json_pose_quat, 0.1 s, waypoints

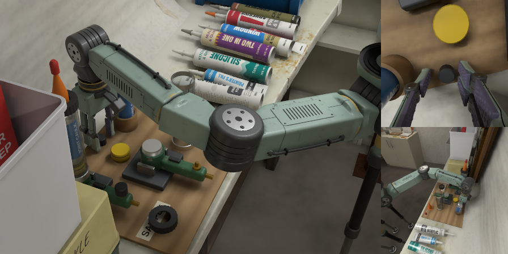R 820 -116 32, 0 0 -100, 71 71 0, 44. Base. Camera 700 813 877, -7 -74 -67, -100 9 0
{"arm": {"position": [0.820, -0.116, 0.032], "rotation": [0.002, 0.383, 0.924, 0.001], "gripper": 0.044}, "base": [0.000, 0.000, 0.000]}

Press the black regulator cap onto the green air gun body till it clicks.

{"arm": {"position": [0.820, -0.116, 0.033], "rotation": [0.000, 0.380, 0.925, 0.001]}}
